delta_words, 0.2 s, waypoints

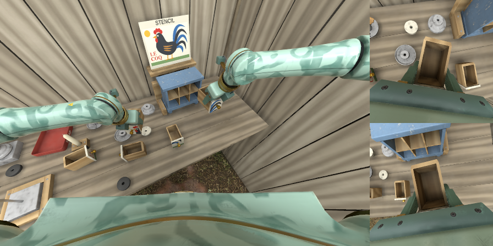R 115 378 385, -20 91 36, 86 -1 51, 57. L -230 452 313, -2 91 42, 100 1 3, 57. Base. Camera 1454, 0 83 56, 100 0 0

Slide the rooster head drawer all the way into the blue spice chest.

R near 1 close 8 L up 1 near 1 tipaway 0 close 8 B505511463
